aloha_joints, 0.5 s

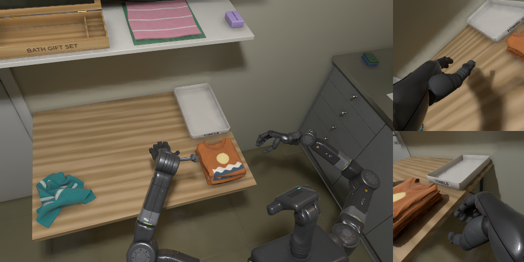R joints 101 60 -72 93 -68 46 -155, 631 -189 52, -8 71 -70, 97 20 9, 31, tips 15 24 124, 21 70 125, 4 70 125, -13 71 122, -28 72 109. L joints 121 56 -62 93 79 -89 26, 612 309 180, 9 -1 -100, -98 15 -9, 44, tips 71 -76 96, 25 -132 108, 4 -137 117, -16 -121 117, -35 -97 105. Torso joints 85. Base. Camera -48 537 1244, 56 -30 -77, -36 -93 9
[2.109, 0.983, -1.084, 1.619, 1.372, -1.556, 0.445, 0.46, 0.071, -0.076, 0.096, 0.025, -0.132, 0.108, 0.004, -0.137, 0.117, -0.016, -0.121, 0.117, -0.035, -0.097, 0.105, 1.768, 1.054, -1.260, 1.626, -1.187, 0.800, -2.697, 0.33, 0.015, 0.024, 0.124, 0.021, 0.070, 0.125, 0.004, 0.070, 0.125, -0.013, 0.071, 0.122, -0.028, 0.072, 0.109, 0.085, 0.000, 0.000, 0.000]

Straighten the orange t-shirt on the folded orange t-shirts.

[2.108, 0.983, -1.084, 1.619, 1.372, -1.556, 0.445, 0.04, 0.053, -0.090, 0.089, 0.029, -0.124, 0.113, 0.005, -0.078, 0.118, -0.014, -0.089, 0.116, -0.035, -0.092, 0.100, 1.767, 1.053, -1.260, 1.625, -1.187, 0.800, -2.698, 0.33, 0.015, 0.024, 0.124, 0.021, 0.070, 0.125, 0.004, 0.070, 0.125, -0.013, 0.071, 0.121, -0.028, 0.073, 0.109, 0.085, 0.000, 0.000, 0.000]
